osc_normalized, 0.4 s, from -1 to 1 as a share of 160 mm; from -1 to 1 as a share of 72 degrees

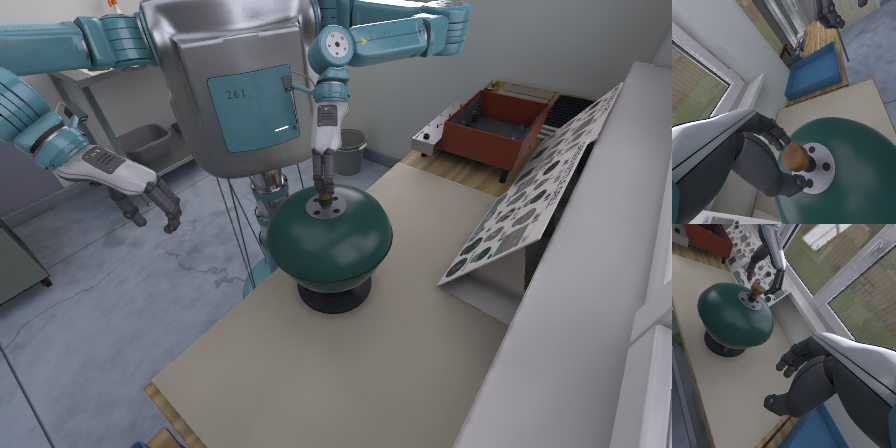R 481 -240 1142, -1 0 -100, 52 85 0, 39, tips 15 20 125, 24 73 125, 6 74 125. L 451 63 1112, 0 0 -100, -92 39 0, 50, tips 16 -15 124, 24 -80 125, 6 -80 125. Base. Camera 962 -100 1492, -69 24 -68, 37 93 -5

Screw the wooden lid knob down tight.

[0.000, 0.000, 0.000, 0.000, 0.000, 0.000, 0.20, 0.000, 0.000, 0.000, 0.000, 0.000, 0.000, 0.000, 0.000, 0.000, 0.182, 0.310, 0.067, -0.026, -0.051, -0.022, -0.05, 0.000, 0.000, 0.000, 0.000, 0.000, 0.000, 0.000, 0.000, 0.000, 0.000, 0.000, 0.000]
